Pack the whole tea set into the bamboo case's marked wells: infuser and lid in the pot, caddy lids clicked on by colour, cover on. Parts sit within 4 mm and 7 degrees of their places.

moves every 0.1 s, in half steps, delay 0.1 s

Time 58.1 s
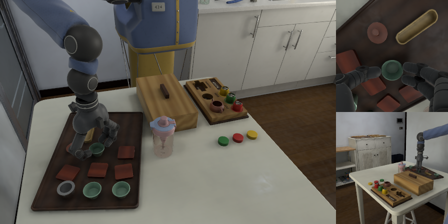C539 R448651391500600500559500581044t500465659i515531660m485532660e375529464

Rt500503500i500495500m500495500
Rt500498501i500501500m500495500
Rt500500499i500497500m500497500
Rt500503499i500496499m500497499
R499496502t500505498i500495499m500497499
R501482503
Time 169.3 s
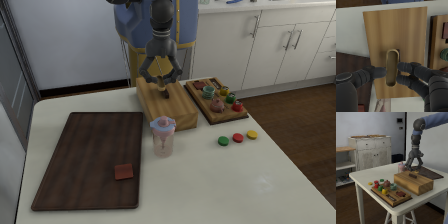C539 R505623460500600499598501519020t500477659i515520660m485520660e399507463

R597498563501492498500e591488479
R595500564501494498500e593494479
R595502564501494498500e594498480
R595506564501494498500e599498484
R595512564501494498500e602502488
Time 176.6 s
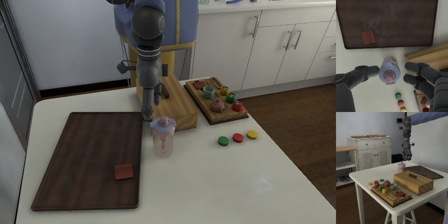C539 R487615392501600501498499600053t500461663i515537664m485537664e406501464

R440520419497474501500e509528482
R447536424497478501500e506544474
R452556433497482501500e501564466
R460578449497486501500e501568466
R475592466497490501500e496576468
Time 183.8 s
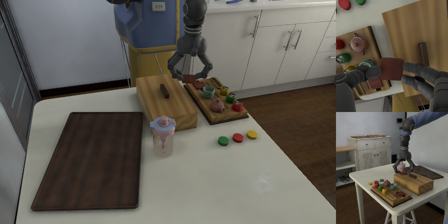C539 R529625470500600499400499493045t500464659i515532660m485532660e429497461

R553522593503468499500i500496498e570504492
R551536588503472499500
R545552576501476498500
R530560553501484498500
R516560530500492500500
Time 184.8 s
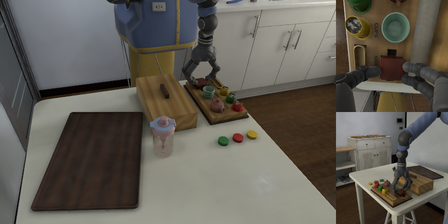C539 R542644492500600500405500468045t500464659i515532660m485532660e454506456

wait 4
R502498501
hold
hold
hold
R500504504500502500500
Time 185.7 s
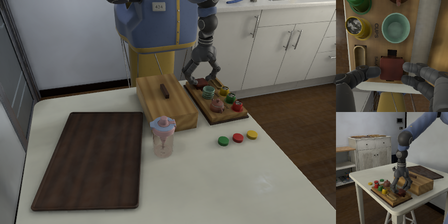C539 R542644492500600500405500468045t500464659i515532660m485532660e454506456

R500508506
R500510504
R501510503
R501508503
hold
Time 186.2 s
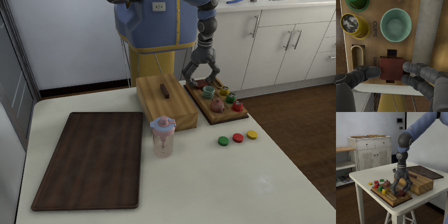C539 R542647492500600500405500469045t500464659i515532660m485532660e455509455

hold
hold
Rt500503499i500497499m500498499
Rt500501500i500499500m500499500
Rt500499502i500501500m500501500
Rt500498504i500503501m500503501
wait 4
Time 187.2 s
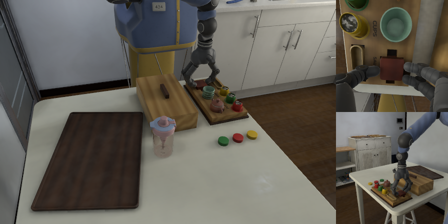C539 R542647492500600500405500469050t500462663i515534660m485534660e455509455

R501492503
R502478501
R505462493500504500500t500505495i500497500m500497500
R511444479500508500500t500503496i500499500m500499500e477468514
R517440457500514500500t500501496e475470514
R526452431500524500500t500499499i500499499m500499499e482482508
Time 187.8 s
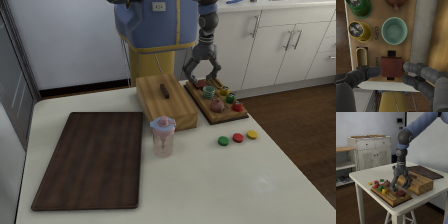C539 R543639489500600500404500473045t500466660i515533660m485533660e451502458

R532470416500532500500t500501499i500497499m500497499
R534484412500536500500t500499501i500499500m500499500
R531494418500536500500t500501500i500499500m500499500
R530498421498536499500
R529498423497536501500t500500499i500499500m500499500e516514493
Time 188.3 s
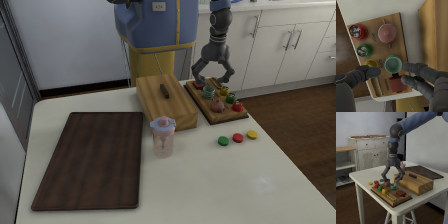C539 R552633464500600501400500506043t500465659i515531660m485532660e451505456

R528498425497536501500t500502499i500498499m500498499
R528498427498536499500i500501500m500501500
R528500427498536499500i500501500m500501500
R528500425498534499500
R529502423498534499500e531522493
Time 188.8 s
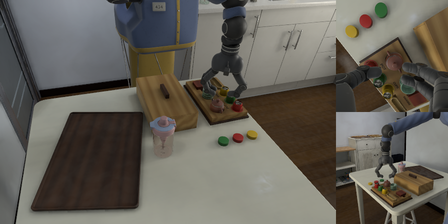C539 R559633444500600501408500539042t500467658i515531660m485531660e456510454

R530504421498536499500
R531504418498536499500
R531514418497534501500
R531528418497532501500
R527542429498526499500
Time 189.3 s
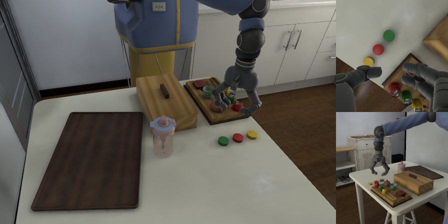C539 R567637421500600501425499566042t500467658i515531660m485532660e467518452

R520552452498518499500
R511550474e525538493
R505538493
R501524503
R500510504498502499500
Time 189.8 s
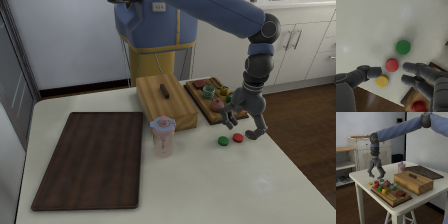C539 R570648414500600501430500572042t500467658i515531660m485532660e472526451

hold
hold
R503506503
R506514502
R506522502
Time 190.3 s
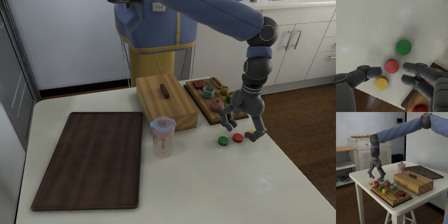C539 R570651414500600500431500572042t500467658i515531660m485532660e473528450

R505524504t500504500i500496500m500496500
R502522505t500502500i500499500m500499500
R501516503t500507498i500495499m500495499
Rt500501500i500499500m500499500
R501500503t500506498i500494498m500494498
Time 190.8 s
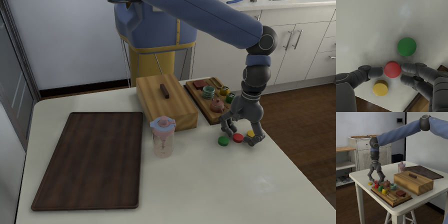C539 R571656414500600500431500572033t500472657i515528659m485528659e474531449

Rt500499501i500499500m500499500
Rt500505499i500495499m500495499
Rt500508497i500492498m500493498
Rt500511495i500491497m500492497
R499496502t500510496i500490497m500492497
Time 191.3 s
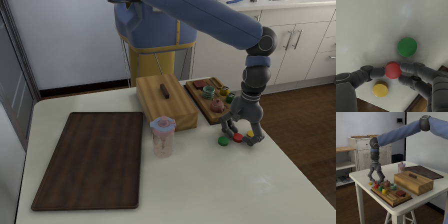C539 R571656414500600500431500572029t500474657i515526659m485525659e474531449

R499482502t500509497i500491497m500492498
R501464503
R503442508500498500500t500509496
R504428517500494500500
R504432532499486502500
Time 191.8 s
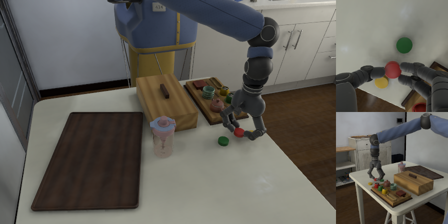C539 R571646416501600500430501571028t500474658i515526660m485525660e472525451

R507448546499478502500
R512464557500470500500e503464514
R510470560500466500500
R509472562500464500500
R509474562502464501500
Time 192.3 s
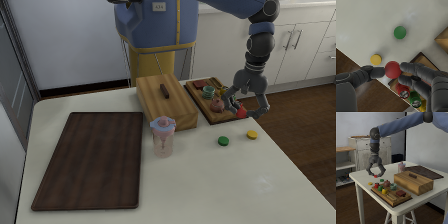C539 R573635431500600499411501547028t500474658i515526660m485525660e471514455

R510474560502464501500
R510478560500464500500t500510495i500490496m500492496
R509482564500464500500t500509496i500491497
R509490564502466501500
R508510555502474501500
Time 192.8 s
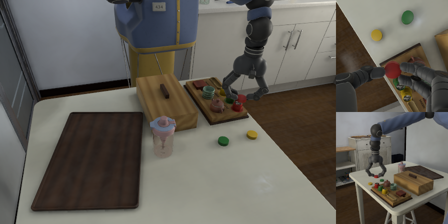C539 R575631447500600500401500516028t500474658i515526660m485524660e472507458

R508528540500484500500i500491496
R506534522500492500500
R503526508
R500512504
R499502502
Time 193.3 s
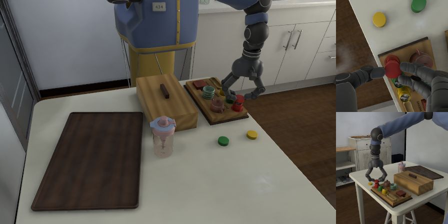C539 R576638451500600500401500511028t500474658i515526660m485524660e474510457

hold
hold
R501502503e504502500
R503508503e507506499
R503510503e505508498
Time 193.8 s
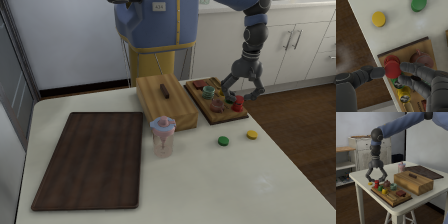C539 R576639451500600500401500511028t500474658i515526660m485524660e475510457

R501510503
R501510503
R501512503
R501514503
R501516503
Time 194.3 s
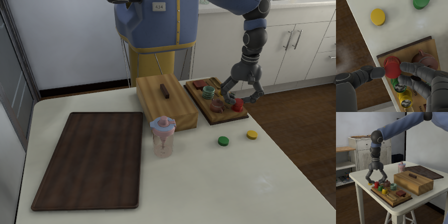C539 R576643451500600500401500511028t500474658i515526660m485524660e476513457

R501516503
R501522503t500510496i500490496
R501522503t500512495i500489496m500490497
Rt500513495i500487496m500489497
R499508502
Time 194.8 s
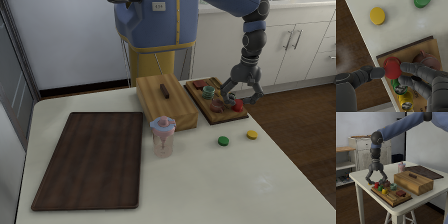C539 R576644451500600500401500511029t500474657i515526659m485525658e476514456

R499498502
R501488503m500489496
R501482503
R500482504t500512494i500489494m500490495
Rt500509496i500491496m500493497
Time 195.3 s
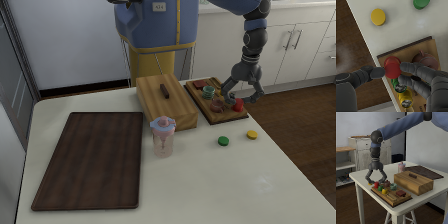C539 R576641451500600500401500511028t500474658i515526660m485525660e475512457

hold
hold
R502502501
R502506501
R499508502
R499504502t500507497i500493497m500494497
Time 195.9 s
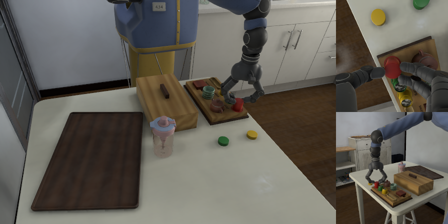C539 R577642451500600500401500511028t500474658i515526660m485525660e475513457

R501500503t500502499i500498499m500498499
Rt500499500i500501500m500501500
Rt500498500i500502500m500502500
Rt500496500i500504500m500504500
Rm500504500
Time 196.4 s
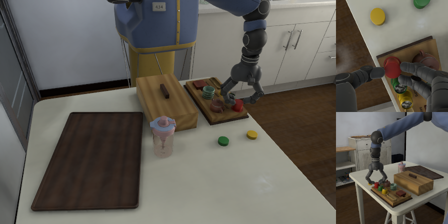C539 R576643451500600500401500511032t500472658i515528660m485526660e475513456

Rt500497500
hold
R501496503t500499501
R501484503
R501468498t500498500i500502499m500503500
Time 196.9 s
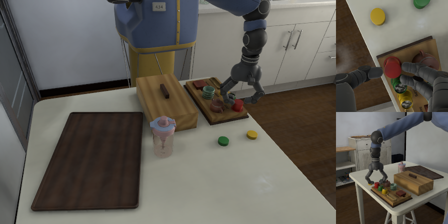C539 R576642451500600500401500511038t500469658i515530660m485529660e475512457

R505456483500504500500t500498500
R511456463500510500500m500502500
R517470438500520500500i500501500
R522490418500526500500e528516501
R524502408500530500500
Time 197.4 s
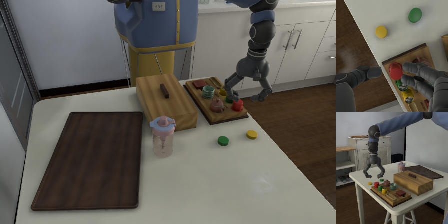C539 R580634436500600501403500526042t500467658i515532660m485531660e477511458

R526506409500532500500
R520520424497526501500
R515538441497520501500
R512550466498512499500
R507556483
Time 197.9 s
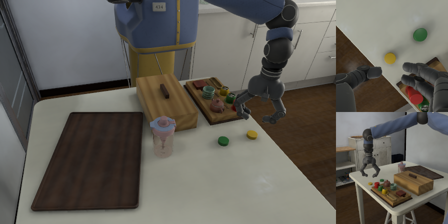C539 R585643419500600501410500544042t500467658i515532660m485531660e486521456

R502546496
R500530500
R501512503
hold
hold
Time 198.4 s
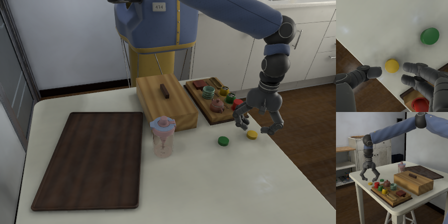C539 R585649419500600500410500544042t500467658i515532660m485531660e487526455

hold
R501506503
R501514503
R502524505
R503526503t500504500i500496500m500496500
R501522503t500503500i500499500m500498500
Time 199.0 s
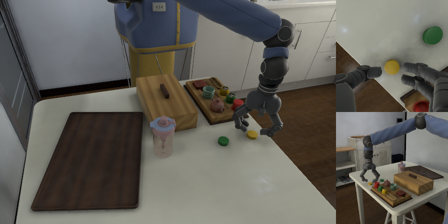C539 R585654419500600500410500544041t500468658i515531660m485531660e487529454

R501514503t500507498i500495499m500495499
R500506504t500501500i500499500m500499500
Rt500505498i500495498m500495498
Rt500509496i500492497m500491497
Ri500491497
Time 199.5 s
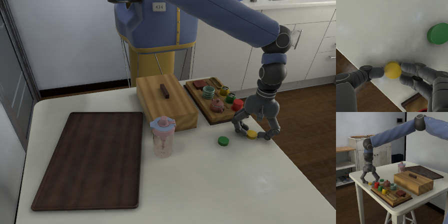C539 R585656419500600500410500544031t500473657i515527659m485526659e487530454

Rt500508497m500493498
R499496502t500507497m500494498
R499482502t500508497i500491498m500493498
R500462504i500491497m500492497
R498438514t500509496e498464510
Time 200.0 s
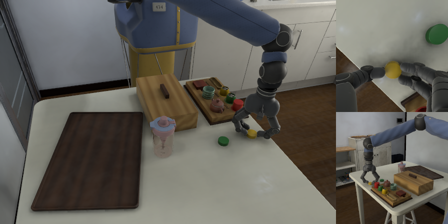C539 R585653419501600500410500544029t500474658i515526660m485525659e487528454

R493424527499502502500e490450513
R486428550499504502500
R479446573500506500500
R474460591500508500500t500511495i500489495m500490496
R471464598502510501500t500513495i500488495m500489496
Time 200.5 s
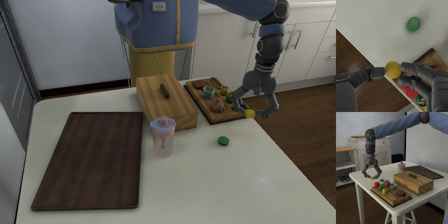C539 R580637434501600499412501548029t500474658i515526660m485525659e477516456

R472466605502510501500t500514494i500486495m500488495e467476502
R470466605502510501500e468476504
R472468605502510501500i500486494m500487494e472480504
R470474605504510502500
R471484603504508502500
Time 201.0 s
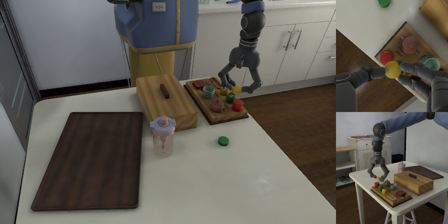C539 R572629461501600499417501556028t500474658i515526660m485524660e468509457

R473500597502508501500
R481526574
R489544547503502503500e511526489
R495544522i500487494m500489495e513526490
R499532508502502501500t500510495i500490495m500491496e506522491
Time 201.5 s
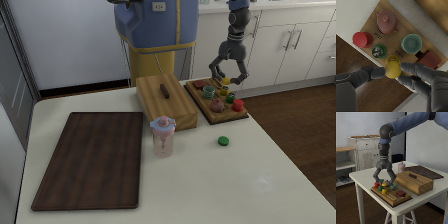C539 R567636477500600500419500559028t500474658i515526660m485524660e468512455

R500516504
hold
hold
R502502501
R504506500
R504510502
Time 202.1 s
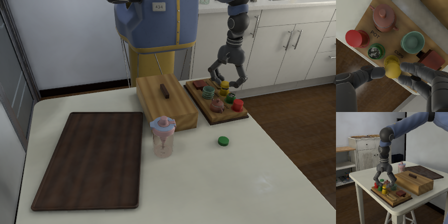C539 R567639477500600500420500559028t500474658i515526660m485524660e469514454

R502510501
R501510503
R501512503
R501516503
R501518503
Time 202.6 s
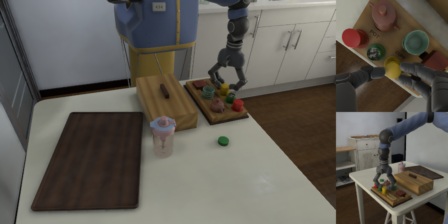C539 R568643477500600500420500559028t500474658i515526660m485524660e470517453

R501516503
R499522502t500512496i500488496m500490496
R499520502t500513495i500488496m500489496
Rt500515494i500486495m500488495
R499508502
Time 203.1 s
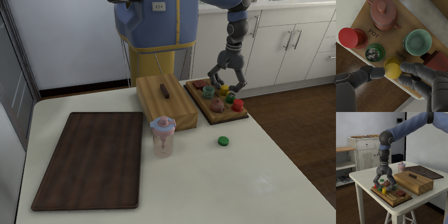C539 R568643477500600500420500559029t500474657i515526659m485524659e470518453

R499498502
R499488502
R501482503
R500482504t500513494i500487495m500489495
Rt500510496i500490496m500491497
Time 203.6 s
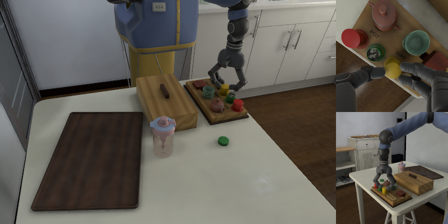C539 R568641477500600500420500559028t500474658i515526660m485524660e469516454

hold
hold
R501502503
R501506503
R501508503
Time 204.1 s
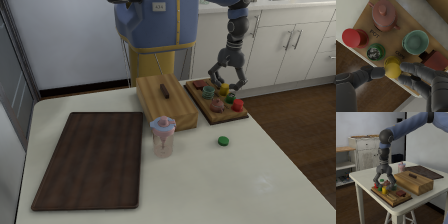C539 R568642477500600500420500559028t500474658i515526660m485524660e469517453

R499506502t500508497i500492497m500493497
Rt500503499i500497499m500498499
Rt500499500i500501500m500501500
R501498503t500498500i500503500m500502500
Rt500496500i500504500m500504500
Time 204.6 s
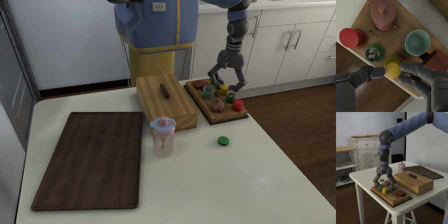C539 R568643477500600500420500559030t500473658i515527661m485525660e469517453

Rt500496500m500504500
Rm500504500
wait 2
Ri500500499
R502494501
R500480500
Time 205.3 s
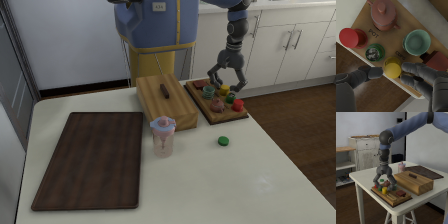C539 R568643477500600500420500559038t500469658i515530660m485530660e469517453

R500464496t500498500i500502500m500502499e491476507
R496448477
R493442454m500501500
R488458424
R485480403
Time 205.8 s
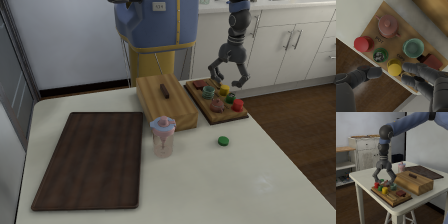C539 R566632470500600500420500559041t500467658i515531660m485531660e463510455

R484496392
R482504391e481508494
R481508393e487508495
R481508393
R482508391
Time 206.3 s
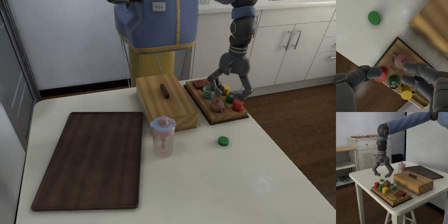C539 R561632441500600501420499559041t500467658i515531660m485531660e458512453

R484512392
R484524396497498501500
R484538407
R490550433e513538488
R494558461496500498500e512540487
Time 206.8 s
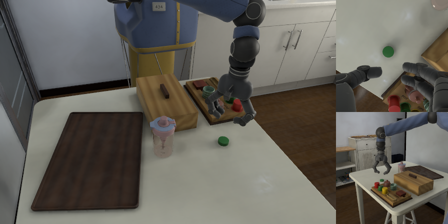C539 R556641412499600501419499559041t500467658i515531660m485531660e460520451

R500550485e506534490
R501534498
R500516504
hold
R501496503
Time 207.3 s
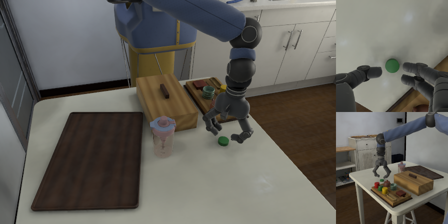C539 R556649409500600500419500559041t500467658i515531660m485531660e461524449

hold
R501498503
R503506503
R503514503
R503522503
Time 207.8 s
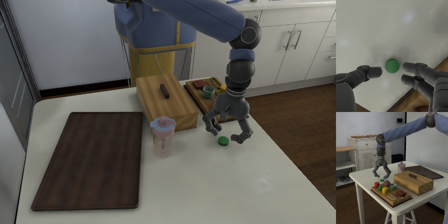C539 R556651410500600500419500559041t500467658i515531660m485531660e461525449

R503526503t500504500i500496500m500496500
R503522503t500504499i500497499m500497499
R501514503t500503500i500497500m500497500
R501506503t500503499i500497499m500497499
Rt500508498i500494498m500493498
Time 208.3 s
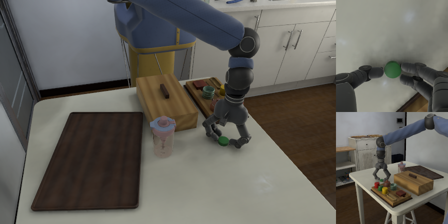C539 R557656410500600500419500559033t500472658i515527659m485527660e462529448

Rt500501500i500499500m500499500
Rt500504499i500496499m500496499
Rt500508496i500491497m500492497
R501494503m500493497
R501482503t500509496i500490497m500491497
R500464504t500510496i500489496
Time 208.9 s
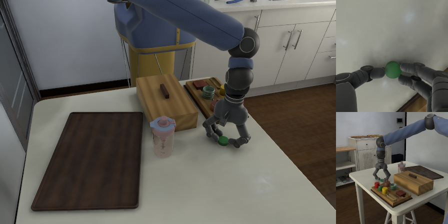C539 R557655410500600500419500559029t500474657i515526660m485525659e461528448

R504438512500496500500m500490497
R507422525500492500500t500512495i500488495m500489496
R513430546499484502500
R519448566501474503500t500513495i500487495m500488495e508458516
R523462576502468501500e511464515
